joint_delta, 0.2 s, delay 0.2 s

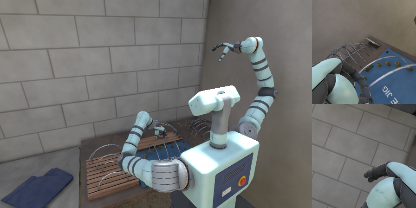R joints 137 98 -60 90 -118 99 -160, 378 -353 687, 62 35 -70, 78 -29 55, 81, tips 13 -10 103, 18 89 104, 3 90 105. L joints 64 24 -32 86 127 -112 0, 447 -9 163, -13 -5 -99, 20 98 -7, 0, tips 14 -33 90, 16 -43 91, 5 -38 53. Torso joints 290. Base. Camera -331 513 827, 78 -48 -40, -53 -85 0

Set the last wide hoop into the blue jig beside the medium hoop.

R500500500500500499500500 L477501506524461518493501t503482488i504516486m500500500 B500500500
